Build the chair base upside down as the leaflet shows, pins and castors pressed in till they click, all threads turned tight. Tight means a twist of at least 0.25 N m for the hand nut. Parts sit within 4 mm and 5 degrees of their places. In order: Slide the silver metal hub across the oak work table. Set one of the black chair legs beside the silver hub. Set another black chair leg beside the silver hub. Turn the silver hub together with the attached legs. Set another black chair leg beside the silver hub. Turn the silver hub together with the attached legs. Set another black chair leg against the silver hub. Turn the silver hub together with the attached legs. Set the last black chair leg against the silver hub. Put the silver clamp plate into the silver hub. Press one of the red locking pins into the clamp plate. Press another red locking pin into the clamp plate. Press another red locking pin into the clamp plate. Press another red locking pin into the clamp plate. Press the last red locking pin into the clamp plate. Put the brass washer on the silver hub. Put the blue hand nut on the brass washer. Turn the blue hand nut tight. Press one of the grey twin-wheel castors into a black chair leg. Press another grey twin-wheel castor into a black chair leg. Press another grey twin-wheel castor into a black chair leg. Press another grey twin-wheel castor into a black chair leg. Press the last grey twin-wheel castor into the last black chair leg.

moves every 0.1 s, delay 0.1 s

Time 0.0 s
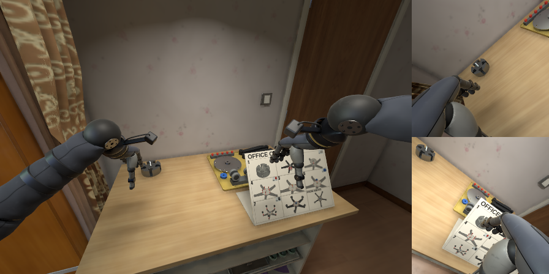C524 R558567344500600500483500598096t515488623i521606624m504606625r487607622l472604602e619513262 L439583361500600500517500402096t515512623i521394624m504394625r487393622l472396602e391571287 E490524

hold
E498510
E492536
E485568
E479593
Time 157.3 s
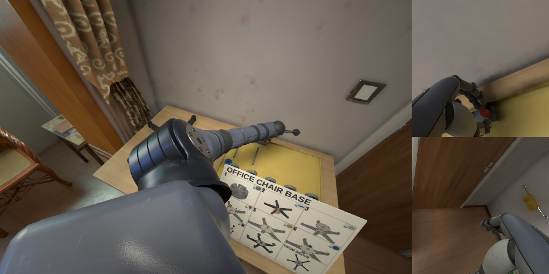C548 R621559191500600500595500531096t515488623i521606624m504606625r487607622l472604602e549505119 L589672402500600500482500402028t515475624i524432625m506432625r490460566l479461559e512607343 E572548

hold
hold
Lt500499500i500501500m500502500
Lt500495500i500505500m500505500
hold
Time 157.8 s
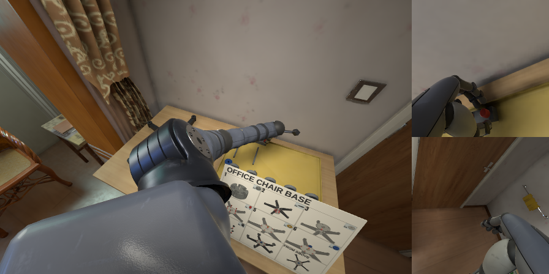C548 R621559191500600500595500531096t515488623i521606624m504606625r487607622l472604602e549505119 L589673402500600500482500402028t515475624i524432625m506432625r490460566l479461560e512607343 E572548

Li500505500m500505500
Lt500496500i500505500m500505500
Li500505500m500505500
Lt500497500i500505500m500505500
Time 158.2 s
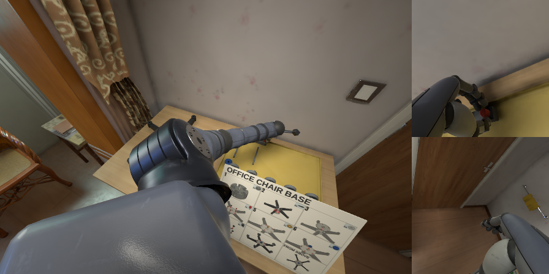C548 R621559191500600500595500531096t515488623i521606624m504606625r487607622l472604602e549505119 L589673402500600500482500402017t515470624i524438625m506439625r490460566l479461560e512607343 E572548

Lt500496500i500505500m500505500
Lt500501500i500505500m500505500
Lt500498499i500501499m500501499
Lt501491497i499503498m499503497r500500499l500500498
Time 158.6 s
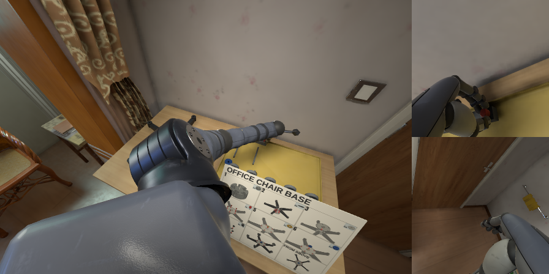C548 R621559191500600500595500531096t515488623i521606624m504606625r487607622l472604602e549505119 L589672402500600500482500402010t515468625i524443626m507443626r490460566l479461560e512607343 E572548

Lt501483495i498505498m499505497r500500497
Lt501482495i498507498m499507497l501500497
L500490500t501485495i498508497r500500497l501499497
L499476500i499510496m500508496r500500497e491494509
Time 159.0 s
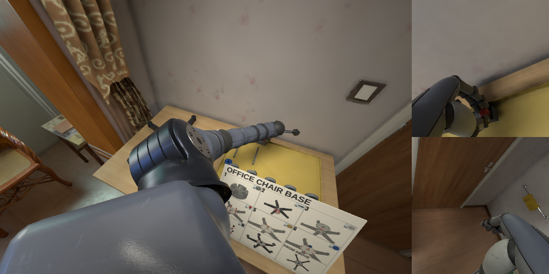C548 R621559191500600500595500531096t515488623i521606624m504606625r487607622l472604602e549505119 L589673402500600500482500402007t515465624i523442626m506444625r490460563l479461558e512607343 E572548

L488466500500498500500t501486495l500500498
L470463499500495500500r500500497l500500498
L454470498499492500500
L443481498499489500500t501485495i497508497r500499497l500499498
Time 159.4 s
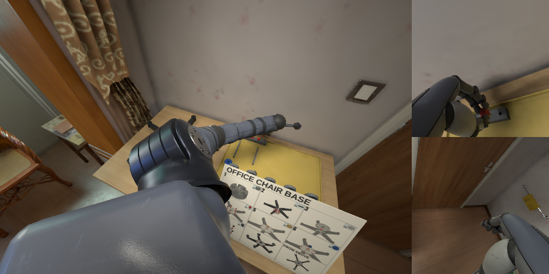C548 R621559191500600500595500531096t515488623i521606624m504606625r487607622l472604602e549505119 L581658402500600501487501401007t515466624i525443625m506444625r490460560l479460554e498606350 E572548

L438491498499488500500
L437496498500487500500e446491507
L437499498500486501500r500499498l500499498
L436500498499485501500
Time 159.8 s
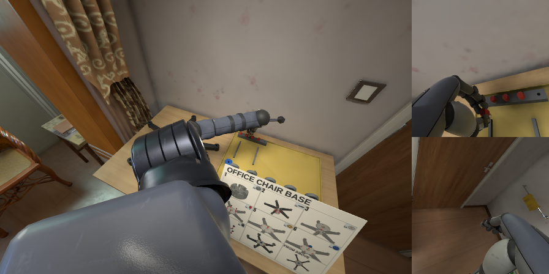C548 R621559191500600500595500531096t515488623i521606624m504606625r487607622l472604602e549505119 L558655401501600500502500400007t515466624i523443625m506444625r490459558l479460553e481604352 E572548

L436500498499485500500
L436500498500485500500m500507497r499498499
L435501498500485501500
L436500498499485501500e458489485
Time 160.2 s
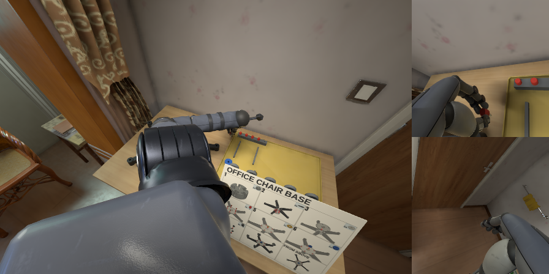C548 R621559191500600500595500531096t515488623i521606624m504606625r487607622l472604602e549505119 L532655400501600500523500403007t515466624i523443625m506444625r490458556l478459551e460599351 E572548

L436500497499485501500e459491481
L436500498500485501500e461495476
L436502498500486501500e463497472
L436502498500487500500e466497470
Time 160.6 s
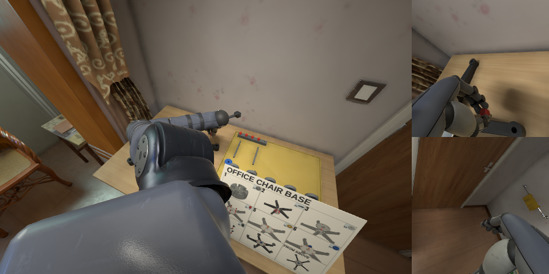C548 R621559191500600500595500531096t515488623i521606624m504606625r487607622l472604602e549505119 L504655399500600500543500410007t515466624i523443625m507444625r490457556l478459551e442595342 E572548

L440504498500489500500e470496471
L446506498500490501500e476497474
R500500500 L460511498500493501500e485499480
L475517499500496501500e493502487
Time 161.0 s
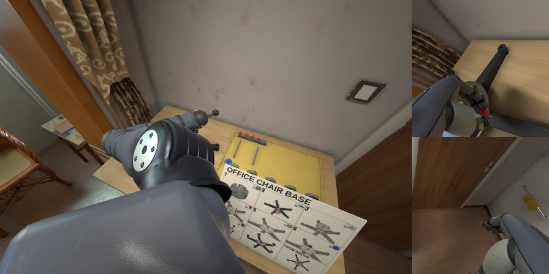C548 R621559191500600500595500531096t515488623i521606624m504606625r487607622l472604602e549505119 L479656398501600499558499418007t515466624i523443625m507444625r490457556l478459551e429594330 E572548

L489514500e498503494
L497506500e500502498
hold
hold
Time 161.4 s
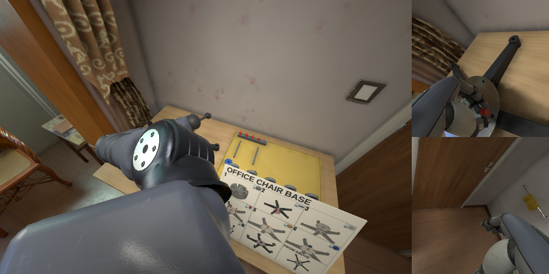C548 R621559191500600500595500531096t515488623i521606624m504606625r487607622l472604602e549505119 L472661398500600499561500420007t515466624i523443625m507444625r490457556l478459551e427595326 E572548

L500501500501499501500
L500502500
L500503500500500501500
L500504500
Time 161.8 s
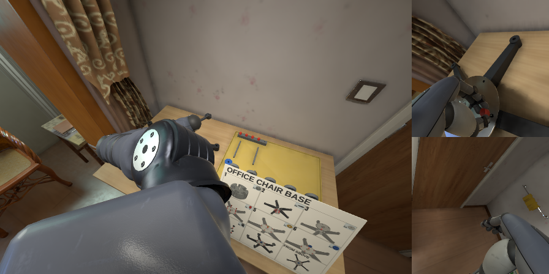C548 R621559191500600500595500531096t515488623i521606624m504606625r487607622l472604602e549505119 L472662398499600500561501421007t515466624i523443625m507444625r490457556l478459551e428595327 E572548

L500505500
L500506500
L500505499
hold
